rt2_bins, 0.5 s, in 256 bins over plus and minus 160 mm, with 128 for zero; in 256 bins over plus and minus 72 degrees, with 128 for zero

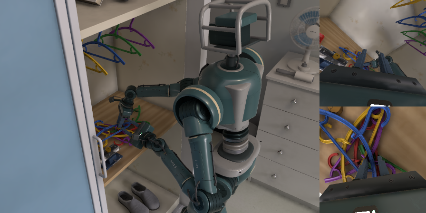R 615 42 33, 26 26 -93, 76 -65 3, 28. L 387 226 231, 99 -17 2, -14 -77 62, 36. Base. Camera -388 1065 1084, 48 -68 -55, -82 -57 -1

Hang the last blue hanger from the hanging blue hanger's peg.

0 128 128 128 128 128 128 254 128 128 128 128 128 128 171 128 128 128
